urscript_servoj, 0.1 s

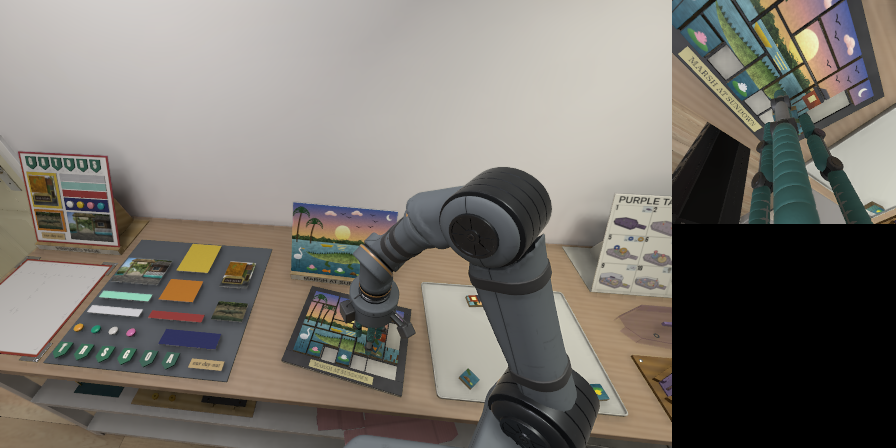R joints 33 -83 26 125 -10 34 -49, 385 139 75, 0 -1 -100, 100 2 0, 40. Torso joints 777. Base. Camera 23 178 777, 73 8 -67, 11 -99 0
servoj([0.5793, -1.4485, 0.4521, 2.1886, -0.1685, 0.5917, -0.8578])
rq_move(175)
set_torso([0.777])
set_base([0.000, 0.000, 0.0000])

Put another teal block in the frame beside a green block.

servoj([0.4537, -1.4487, 0.5005, 2.0990, -0.1681, 0.6320, -0.9098])
rq_move(182)
set_base([0.000, 0.000, -0.0002])
